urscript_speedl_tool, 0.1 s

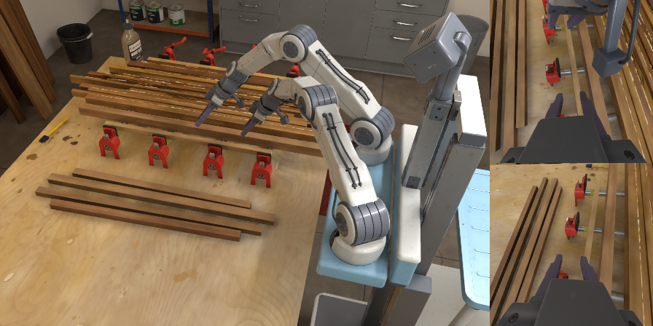R -166 1080 1378, -58 81 -6, 13 16 98, 36. L 5 1084 1333, -46 86 24, 31 -10 94, 33. Camera 1297, 0 69 73, 100 0 0

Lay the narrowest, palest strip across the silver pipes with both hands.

halt
